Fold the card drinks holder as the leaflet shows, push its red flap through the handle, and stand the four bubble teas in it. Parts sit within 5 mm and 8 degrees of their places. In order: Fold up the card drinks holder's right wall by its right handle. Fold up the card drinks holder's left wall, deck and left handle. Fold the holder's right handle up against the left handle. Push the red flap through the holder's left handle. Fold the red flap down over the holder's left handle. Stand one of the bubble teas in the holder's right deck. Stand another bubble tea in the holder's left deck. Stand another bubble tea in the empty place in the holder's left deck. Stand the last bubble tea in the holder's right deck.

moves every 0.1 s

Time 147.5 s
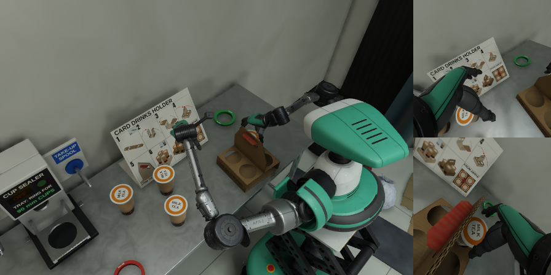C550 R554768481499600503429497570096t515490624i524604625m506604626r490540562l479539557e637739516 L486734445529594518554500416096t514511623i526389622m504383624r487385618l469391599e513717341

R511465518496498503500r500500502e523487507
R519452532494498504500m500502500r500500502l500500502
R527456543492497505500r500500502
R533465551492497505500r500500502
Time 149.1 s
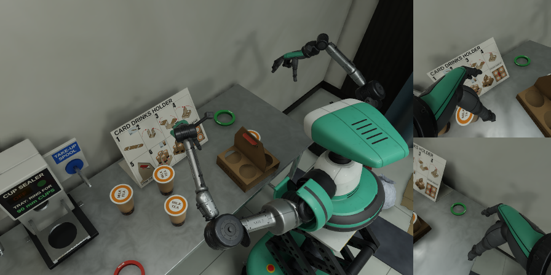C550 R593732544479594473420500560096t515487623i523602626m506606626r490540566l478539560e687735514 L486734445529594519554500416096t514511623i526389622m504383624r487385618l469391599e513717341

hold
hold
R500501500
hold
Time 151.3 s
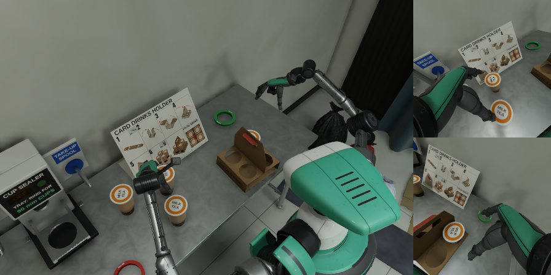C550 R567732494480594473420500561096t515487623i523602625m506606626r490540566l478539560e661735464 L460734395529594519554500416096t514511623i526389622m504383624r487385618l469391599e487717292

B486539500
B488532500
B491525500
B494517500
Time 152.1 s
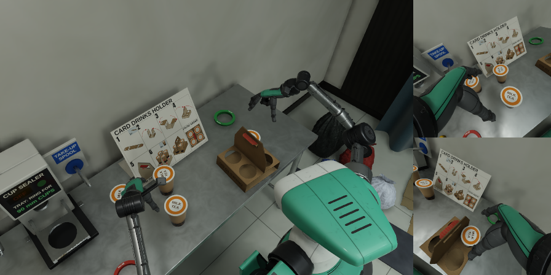C550 R559732479480594473421500561096t515487623i523603625m506606626r490540566l478539560e653735449 L452734380529594518554500416096t514511623i526389622m504383624r487385618l469391599e479717276

hold
hold
hold
Li499501500r500502501
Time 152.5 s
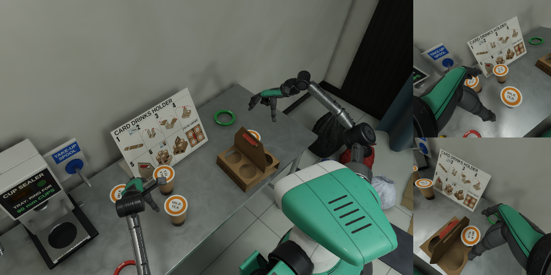C550 R559732479480594473420500561096t515487623i523603625m506606626r490540566l478539560e653735449 L452734380529594518554500416096t514511623i526389622m504383624r487385618l469391599e479717276

Lt500501500i499503501m501503501r500524504l501511505
Lt501501500i498504502m502507501r501562489l505541507
Lt501501500i498504502m502509501r503571457l510565485
Lm502507501r503547446l508556459
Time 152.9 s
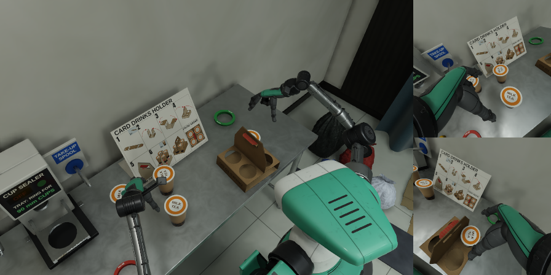C550 R559732479480594473421500561096t515487623i523603625m506606626r490540566l478539560e653735449 L452734380529594518554500416096t515512623i524392624m505390625r488445608l473433606e479717276

Ll506529455
Ll501505473
Lr500500495
Ll500499497
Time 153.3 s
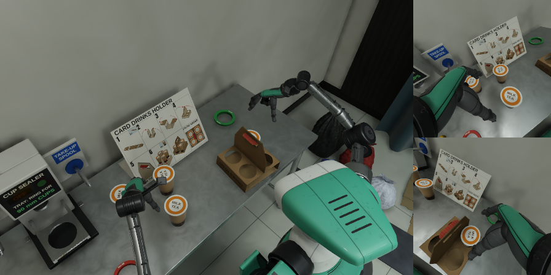C550 R559732479480594473421500561096t515487623i523603625m506606626r490540566l478539560e653735449 L452734380529594518554500416096t515512623i523394624m507393625r490460567l479461561e479717276

L500500501499500501500
L498500504498500503500
L497499509496501506500e496496511
L496499515495502509500e493497518
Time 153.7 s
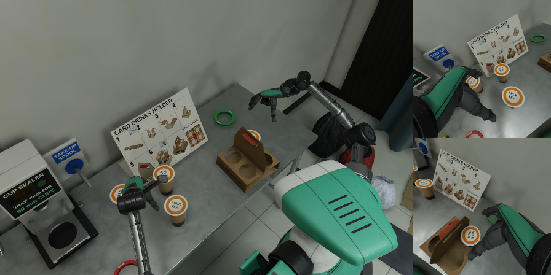C550 R559732479480594473421500561096t515487623i523603625m506606626r490540566l478539560e653735449 L451734382525596515554500416096t515512623i523394624m507393625r490460566l478461560e478716278

L496499521494502511500e492495524
L496500527493502513500e491496530
L497500533493503514500e490499536
L500502539494504513500e489505542
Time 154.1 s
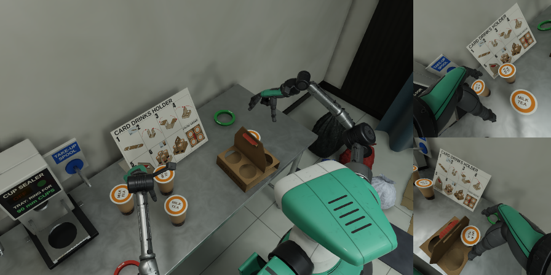C550 R559732479480594473421500561096t515487623i523603625m506606626r490540566l478539560e653735449 L449734392508600505551501414096t515512623i523394624m507393625r490460566l478461560e475715291

L503504543496504512500e490510544
Re500501500 L506508546498503511500e492517546
L508511546499502509500e494525548
L509514545501501505500e497530547
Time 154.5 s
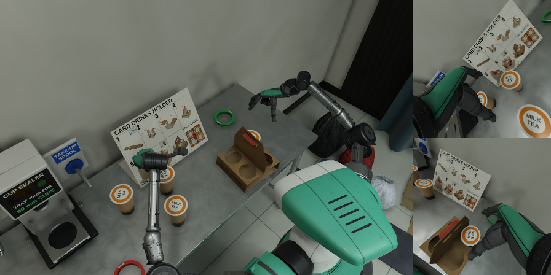C550 R559732479480594473421500561096t515487623i523603625m506606626r490540566l478539560e653735449 L450737411492600501546504411096t515512623i523394624m507393625r490460566l478461560e471721311

L509519541e501534544
L508523536502498500500e504537540
L506527529502496497500e507539535
L504530523502495495500e510540529
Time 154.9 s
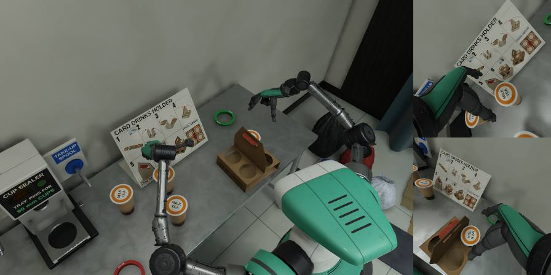C550 R559732479480594473421500561096t515487623i523604625m506606626r490540566l478539560e653735449 L454747426493600503548506413096t515512623i523394624m507393625r490460566l478461560e473736328

L502529517501495494500e512537524
L502529512500494494500e512532519
L501527508500495494500e511527514
L501520505500496496500e509520509
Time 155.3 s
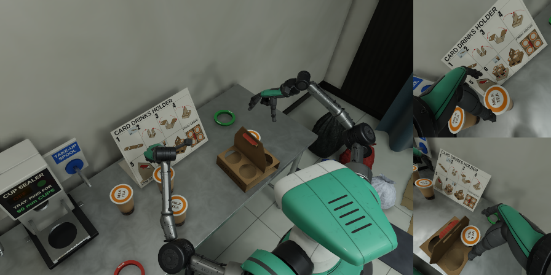C550 R559732479480594473421500561096t515487623i523604625m506606626r490540566l478539560e653735449 L455759432502600503555502417096t515512623i523394624m507393625r490460566l478461560e478750336

L500513502500497497500e506512505
Le502506502
L501501500500500500500
hold
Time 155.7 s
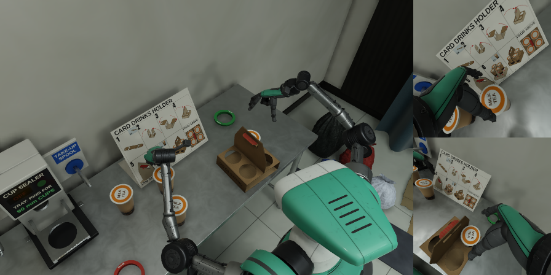C550 R559732479480594473421500561096t515487623i523604625m506606626r490540566l478539560e653735449 L455762433505600503558500418096t515512623i523394624m507393625r490460566l478461560e480754338

L500499500
hold
L501507496
L502518493
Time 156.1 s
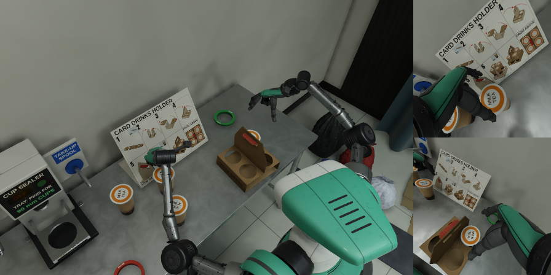C550 R559732479480594473421500561096t515487623i523604625m506606626r490540566l478539560e653735449 L455764432504600503558500418096t515512623i523394624m507393625r490460566l478461560e479754337

L502526493
L500526496
L500524499
L500522501
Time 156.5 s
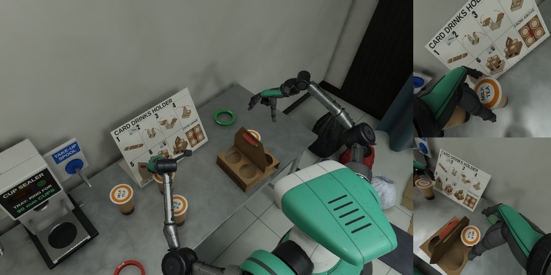C550 R559732479480594473421500561096t515487623i523604625m506606626r490540566l478539560e653735449 L455775430504600503557500418096t515512623i523394624m507393625r490460566l478461560e480760333

L500516500
hold
hold
hold
hold
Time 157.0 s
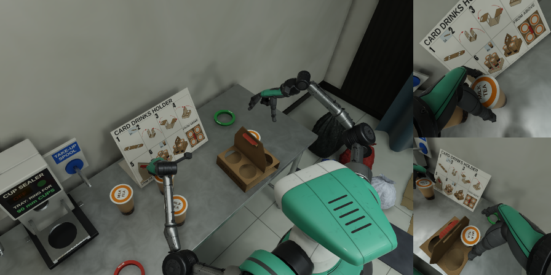C550 R559732479480594473421500561096t515487623i523604625m506606626r490540566l478539560e653735449 L455778430504600503557500418096t515512623i523394624m507393625r490460566l478461560e480762332

hold
Lt500491501i500504501m500504500
L501500500t500490501i500509501m500510500
Li500512501m500512500
Lt500499501i500506501m500512500
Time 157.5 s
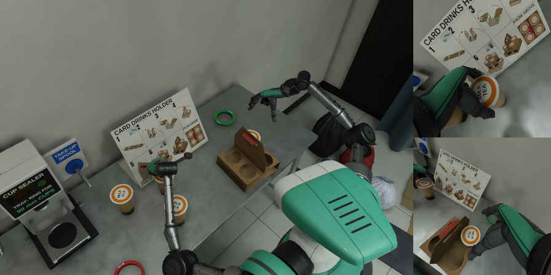C550 R559732479480594473421500561096t515487623i524604625m506606626r490540566l478539560e653735449 L455778430504600503557500418086t515504624i523403625m507404625r490460566l478461560e480762332

Lt500490502i500501501m500499500l500500499
Lt501478502i500504502m500501501r500500497l501500497
Lt502467500i499511502m500505500
Lt502472500i499516502m500509500r500500497
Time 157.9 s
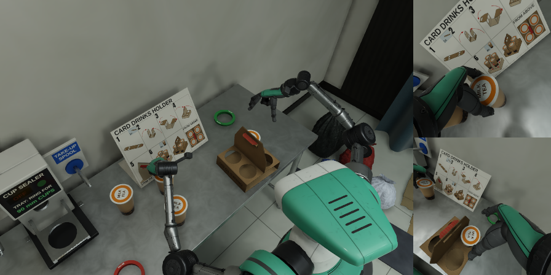C550 R559732479480594473421500561096t515487623i524604625m506606626r490540566l478539560e653735449 L456778430504600503557500418082t515498625i524398625m507404626r490460563l479461557e480762332

Li499520502m499511499r500500497l501500497
Lm499512499
Li499518502r500500497
Li499516502m500509500r500499497l500500498
hold
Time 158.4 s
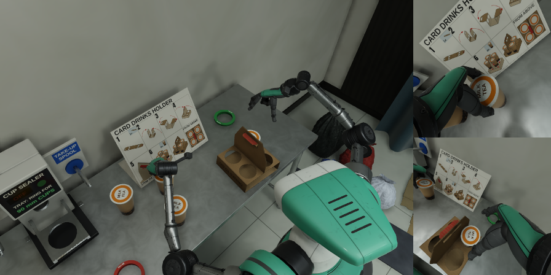C550 R559732479480594473421500561096t515487623i524604625m506606626r490540566l478539560e653735449 L455778430504600503557500418081t515500625i524401625m506405625r490460559l479461554e480762332

Lr500499497l500499498
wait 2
Lr500499499l500499499
hold
L501500501
Lm500510500r500499499l500499499
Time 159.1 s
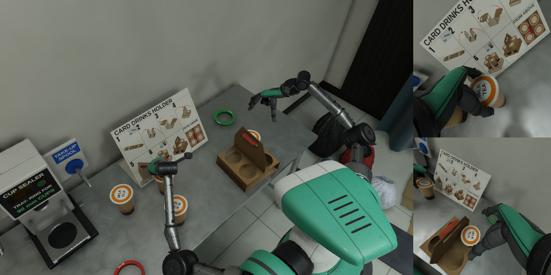C550 R559732479480594473421500561096t515487623i524604625m506606626r490540566l478539560e653735449 L456778430504600503557500418081t515499625i524401625m506405625r490458557l478459552e480762332

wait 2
L500498500
L500496500
L500494500
L501492500
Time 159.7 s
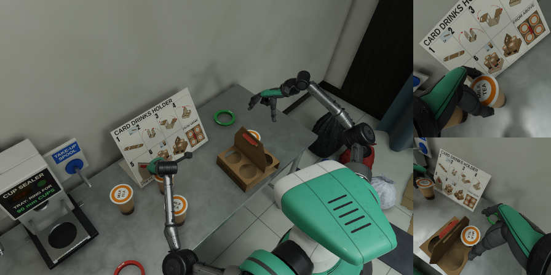C550 R559732479480594473421500561096t515487623i524604625m506606626r490540566l478539560e653735449 L455778431504600503557500418081t515499625i524401625m506405626r490458556l478458551e480762332

L501492500
hold
L500496500
hold
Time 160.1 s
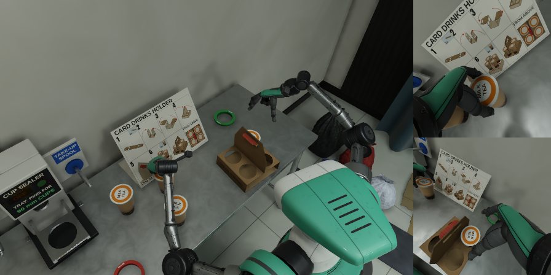C550 R559732479480594473421500561096t515487623i524604625m506606626r490540566l478539560e653735449 L456776431504600503557500418081t515499625i524401625m506405626r490458556l478458551e480761333

Li498517503r499499500
L501493499
L501488499
L501480499
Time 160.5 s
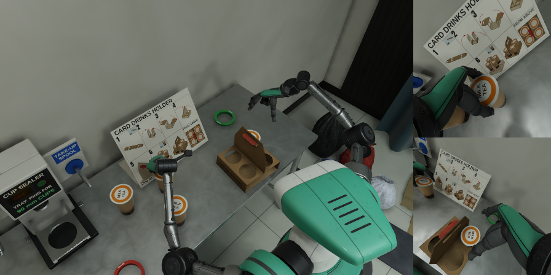C550 R559732479480594473421500561096t515487623i524604625m506606626r490540566l478539560e653735449 L456774431504600503557500418082t515499625i523400625m506405626r490457556l478458551e480760333

L503476500
L513468505500501500500
L525465511500502500500
L535467516500502500500
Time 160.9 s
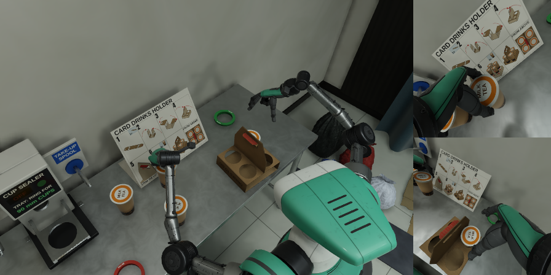C550 R559732479480594473421500561096t515487623i524604625m506606626r490540566l478539560e653735449 L460763433505600503556500417082t515500625i523400625m506405626r490457556l478458551e480755338

L542475519499502500500
L545482520499502500500e510488523
L546485521500502500500e512489522
L546486521e514491523
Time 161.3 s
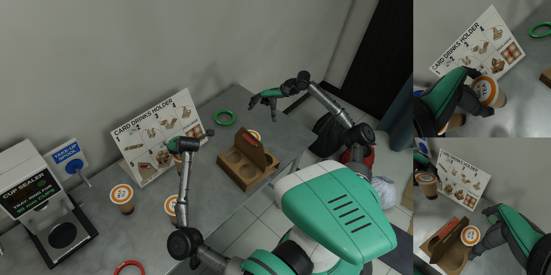C550 R559732479480594473421500561096t515487623i524604625m506606626r490540566l478539560e653735449 L478755441505600502554499416082t515500625i523400625m506405626r490457556l478458551e485750348

L547487521500502500500e513486522
L547490521e510478518
L546489521e511475517
L546491521501501500500e516482520
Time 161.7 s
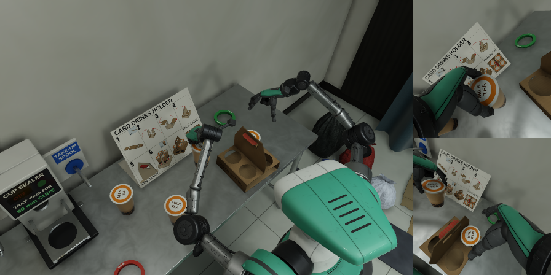C550 R559732479480594473421500561096t515487623i524604625m506606626r490540566l478539560e653735449 L498751450505600502553499415082t515500625i523400625m506405626r490457556l478458551e490743356

L547493521501502500500e522489523
L548495522500502500500e526491524
L547499521500502500500e524487521
L543510519500502500500e517485514
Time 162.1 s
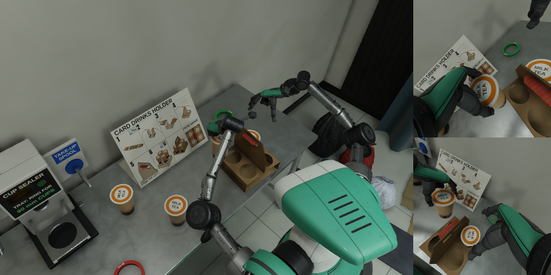C550 R559732479480594473421500561096t515487623i524604625m506606626r490540566l478539560e653735449 L518750459505600502550499413082t515500625i523400625m506405626r490457556l478458551e500738366

L535517516e511485508
L520513508e506491504
L507504502e502497501
Le499499499
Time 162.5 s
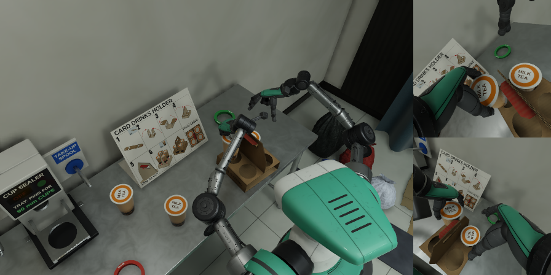C550 R559732479480594473421500561096t515487623i524604625m506606626r490540566l478539560e653735449 L528755464505600502549499413082t515500625i523400625m506405626r490457556l478458551e503734368

hold
hold
hold
hold
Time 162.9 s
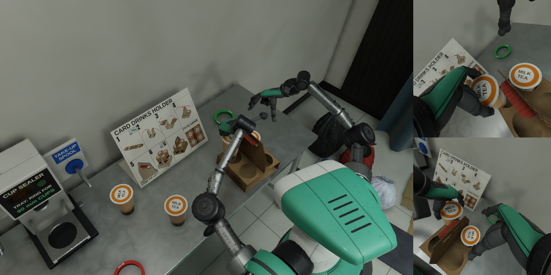C550 R559732479480594473421500561096t515487623i524604625m506606626r490540566l478539560e653735449 L527755464505600502549500413082t515500625i523400625m506405626r490457556l478458551e503734368

hold
L500497499
hold
Li498519502m501509500
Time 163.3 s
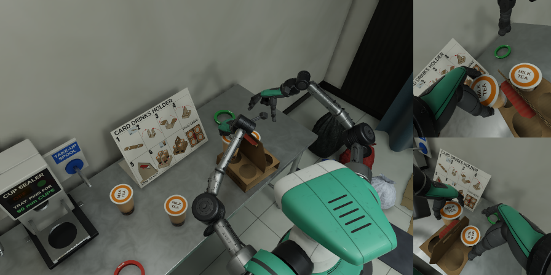C550 R559732479480594473421500561096t515487623i524604625m506606626r490540566l478539560e653735449 L527755464505600502549500413082t515500625i523400625m506405626r490457556l478458551e503734368

hold
hold
L498500496502500500500
L496503493504501500500
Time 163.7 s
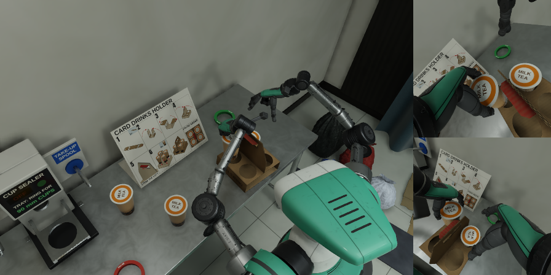C550 R559732479480594473421500561096t515487623i524604625m506606626r490540566l478539560e653735449 L527755463505600503549500413082t515500625i523401625m507405626r490457556l478458551e502734367

L496507495
L500510499501500500500
L506509504
L511508507e506498504
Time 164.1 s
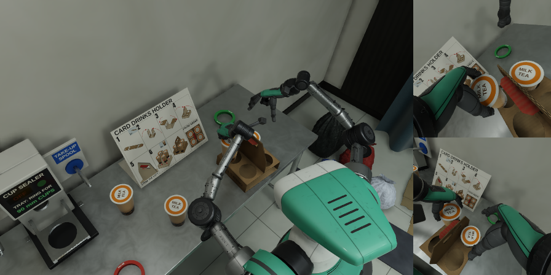C550 R559732479480594473421500561096t515487623i524604625m506606626r490540566l478539560e653735449 L527759463505600506549503413082t515500625i523401625m506405626r490457556l478458551e500738366

L511506507e506493504
L509504505t500475499i499518502e504493502
L505505503e502495501
L502508501e499497499
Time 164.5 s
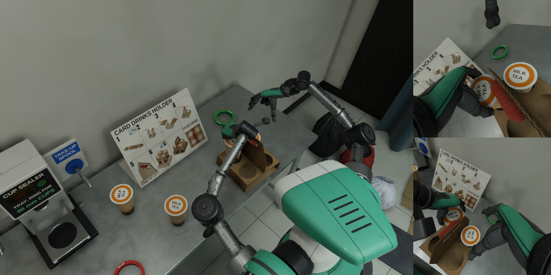C550 R559732479480594473420500561096t515487623i524604625m506606626r490540566l478539560e653735449 L531763466505600506549503413081t514500624i523401625m507405626r490457556l478458551e502735367

L500509500e497498498
L500508499e497499498
L500504499e498499498
Lt503475500e499499499
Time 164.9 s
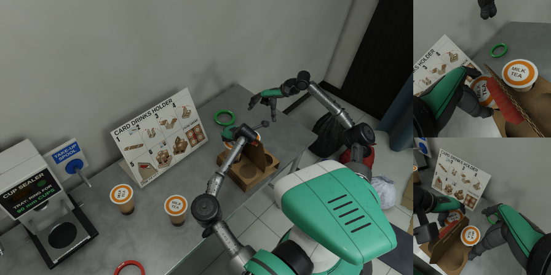C550 R559732479480594473421500561096t515487623i524604625m506606626r490540566l478539560e653735449 L531767466505600506549503413081t514500624i523401625m507405626r490457556l478458551e501735367

hold
hold
L500511500
L500524500
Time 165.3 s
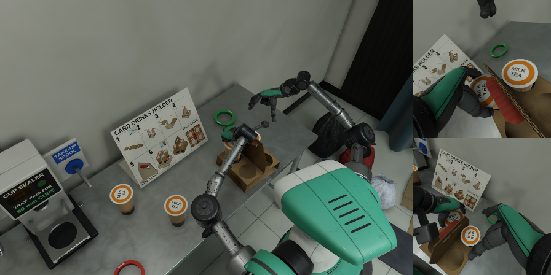C550 R559732479480594473421500561096t515487623i524604625m506606626r490540566l478539560e653735449 L531768466505600506549503413081t515500624i523401625m507406626r490457556l478458551e501736367

L500525500
L500516500
L500509499501500500500
L501505499
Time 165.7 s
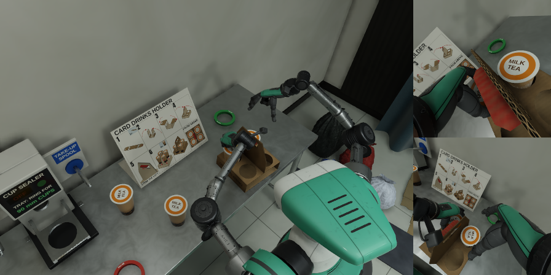C550 R559732479480594473421500561096t515487623i524604625m506606626r490540566l478539560e653735449 L531777466505600506549503413081t515500624i523401625m507406626r490457556l478458551e501740366

L500501499
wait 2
Lt501487501i499509502m500504500
L500498499t499500500i500500501m500500501
Lt500501500i500499500m500499500
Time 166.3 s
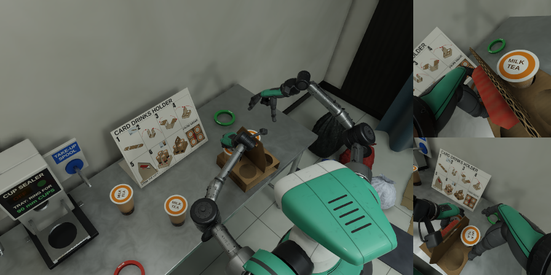C550 R559732479480594473421500561096t515487623i524604625m506606626r490540566l478539560e653735449 L531777466505600507549503413083t515501624i523399625m507405626r490457556l478458551e501741366

Lt500501500i499500500m500499500
Lt500501500i499500500m500498499
L500498500t500502500i500499500m500497500
L500494500t500510499i500496499m500492500r500502503l501502502
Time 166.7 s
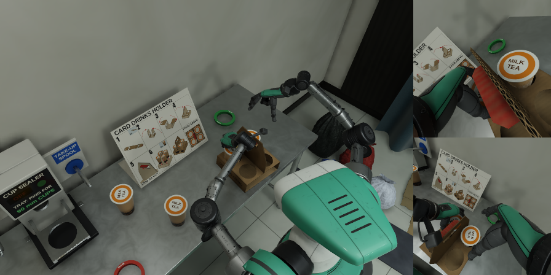C550 R559732479480594473421500561096t515487623i524604625m506606626r490540566l478539560e653735449 L531777466505600506549503413089t515504624i523397625m507403626r490457556l478458551e501740366

L500489499t500508499i501496499m500493500r501503504l500501503e500492500
L498481498m500495499r500502506l501502506e498488499
L496476496t500500501i500499500r500500504l500501504
L497483497i500502500r500500503
